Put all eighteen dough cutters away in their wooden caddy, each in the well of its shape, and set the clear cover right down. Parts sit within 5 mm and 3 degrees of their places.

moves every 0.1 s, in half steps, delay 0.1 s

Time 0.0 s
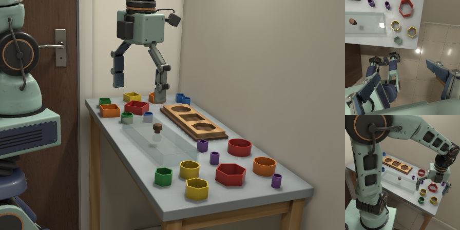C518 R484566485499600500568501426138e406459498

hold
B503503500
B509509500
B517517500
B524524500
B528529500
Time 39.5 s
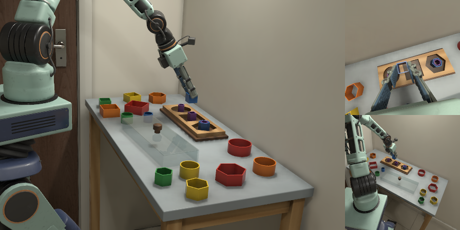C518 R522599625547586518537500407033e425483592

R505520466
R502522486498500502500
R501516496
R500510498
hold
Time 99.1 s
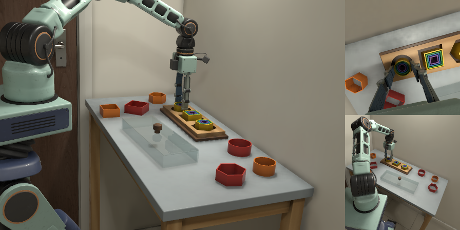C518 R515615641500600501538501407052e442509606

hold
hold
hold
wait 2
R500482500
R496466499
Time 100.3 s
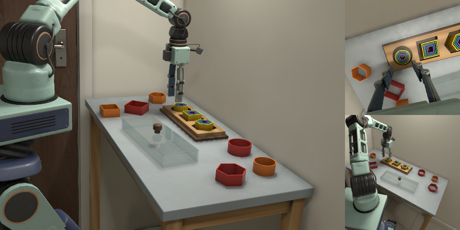C518 R506606640500600501538501407062e434500604

R401500486e429458485
R403500485e434462482
R403500487e436464480
R403500487e439468478
R405500487
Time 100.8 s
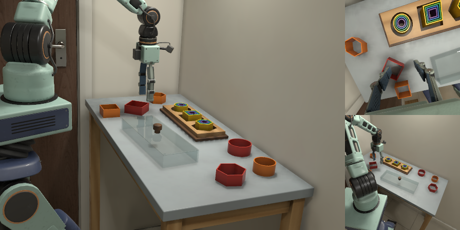C518 R479606636500600501538501407076e414488600

R403500487
R405502487
R419510489
R438520492
R464524496
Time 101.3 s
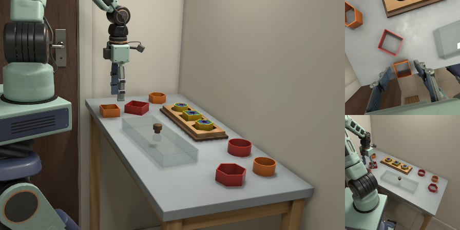C518 R454607632501600501538501407076e400481592

R486524498
R496514497
R500506500
hold
hold
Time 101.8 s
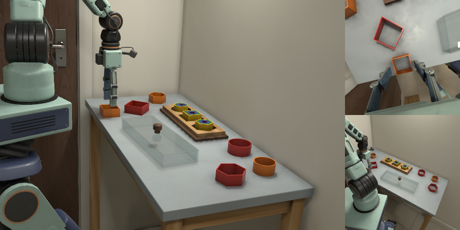C518 R449612632500600500538500407076e398482593

hold
R500510500
R500522500e498516516
R500528500e499518518
R500528500
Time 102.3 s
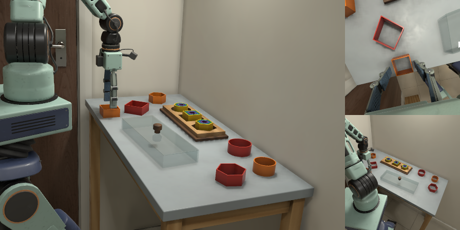C518 R449614632500600500538500407076e398483594

R500520498
R500512500
hold
hold
R500500500500500500483
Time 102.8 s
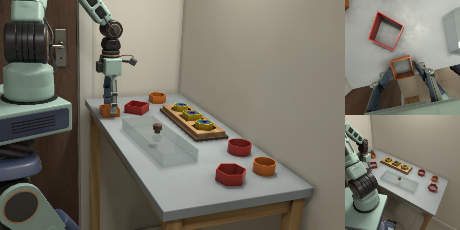C518 R449619632500600500538500407076e399486597

hold
R500502500
hold
hold
hold
R500482500
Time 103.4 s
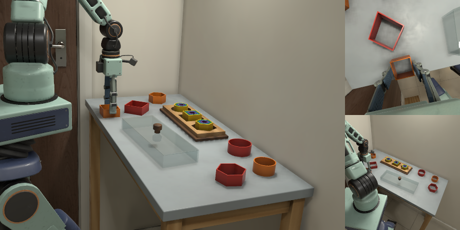C518 R449619632500600500538500407062e399486597

R502460498
R519444497
R539440494
R571454489
R596474483
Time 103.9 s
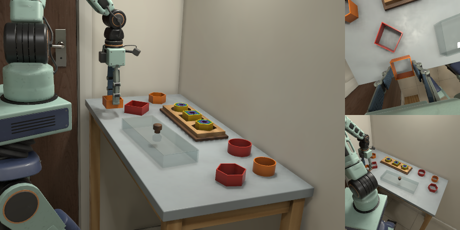C518 R453608631500600501538501407062e400481592

R606488480e555516521
R606492482
R606492482
R606492480
R604490480
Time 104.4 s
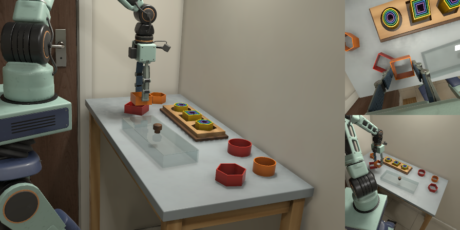C518 R481604627499600500538500407062e416484596

R604490482
R608490481
R606492480e568536507
R594494484
R581496486
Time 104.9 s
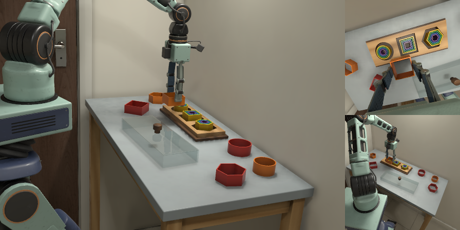C518 R510601621499600500538500407062e435492598

R560508489
R537520494
R519522497
R506516499
R500510500
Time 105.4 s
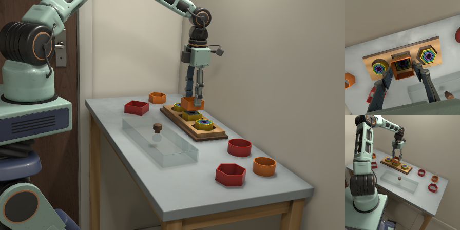C518 R524604619499600500538500407062e447499598

hold
hold
R500500500
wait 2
R500504500
R502510500
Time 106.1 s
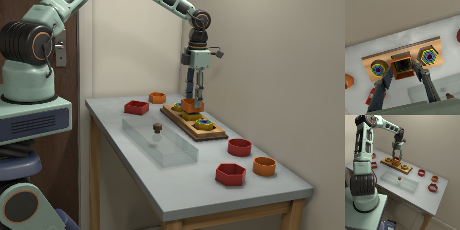C518 R524605619500600500538500407062e447500598

R502520500
R500526500
R500532500
R500534500
R500528500
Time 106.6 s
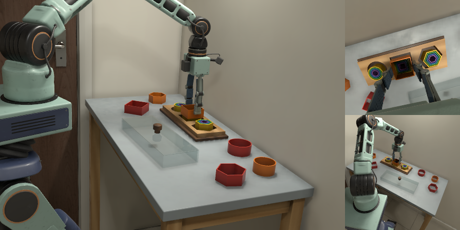C518 R525612619500600500538500407062e448502599

R500518500
R500510500
R500506500500500500511
hold
hold
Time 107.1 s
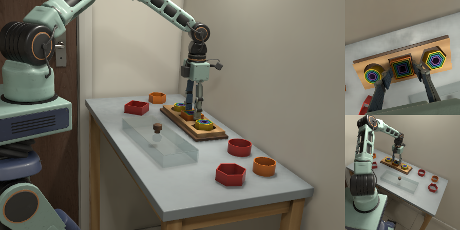C518 R525616619500600500538500407066e450505600

hold
hold
hold
R500482502
R497464506500498500500e486488500
R486456524500492498500
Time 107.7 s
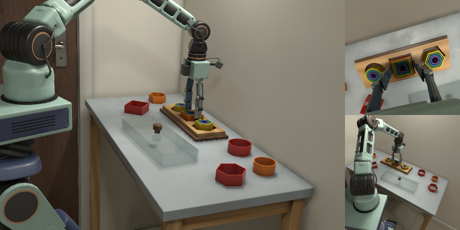C518 R525613619500600500538500407073e449504600

R474460547502486498500
R465474569502478498500
R456492584502474498504
R451500594503472496500
R451500594503470496500e468512523
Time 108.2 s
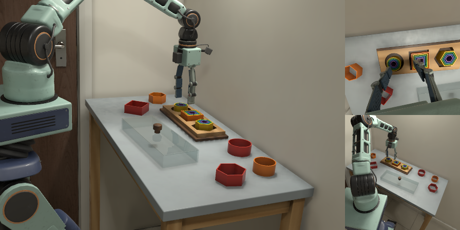C518 R516606636501600502554501416076e442501601

R453500592503470496500e470516524
R451502594505470497500e474516522
R451500592505472497500
R451498594505470497500
R453500592503470496500
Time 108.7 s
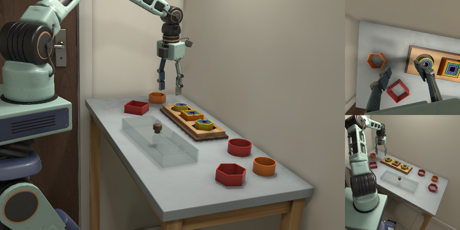C518 R502606662504600506576501435077e434505608

R453502590505472497500
R459510579505476497500
R468518560502482498500
R483524534502490500500
R492524515502494500500
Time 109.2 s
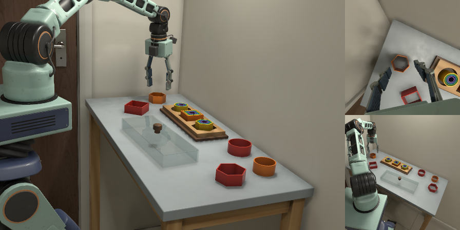C518 R491609682505600508588500453077e432514613

R500514502
R500506500
hold
hold
R502512500
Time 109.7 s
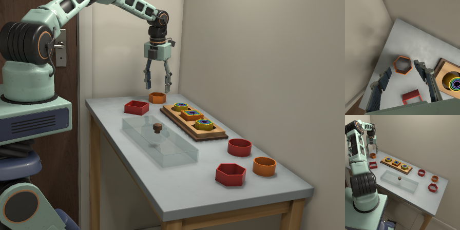C518 R491612683505599509589500455077e432516614

R502524500
R500530500
R500530500
R500524500
R500514500500500500483
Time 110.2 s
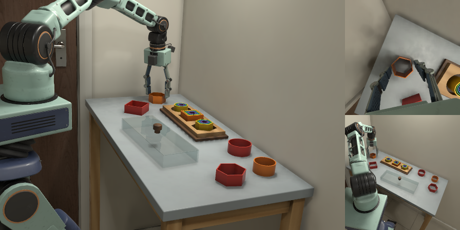C518 R491618683505599509589500454077e433519614

R500504500
hold
hold
R500482500e490494498
R503464496
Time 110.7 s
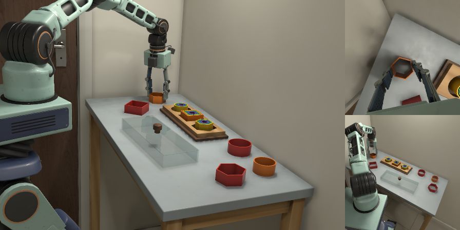C518 R491619683505599509589500454061e433520615

R509450479500502500500
R521450457
R531458434500504500500
R539468417500506500500
R545474410500506500500
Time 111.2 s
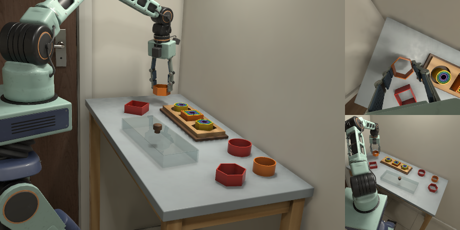C518 R496607672505599509588500452061e432509610

R545476408498506500500e509456469
R545484408498504500500e511464471
R545490408498504500500e519470471
R547494406498506500500e523472469
R545494406500506500500e525476470
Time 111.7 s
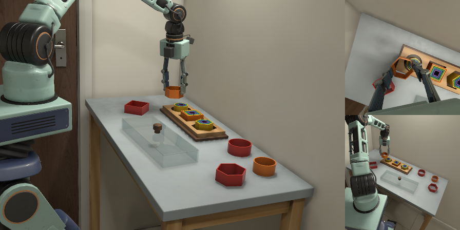C518 R509602646506599509585500448061e435496601

R545496408500506502500
R545496406498506502500
R545494408498506500500
R545494406498506500500
R545494406498506500500
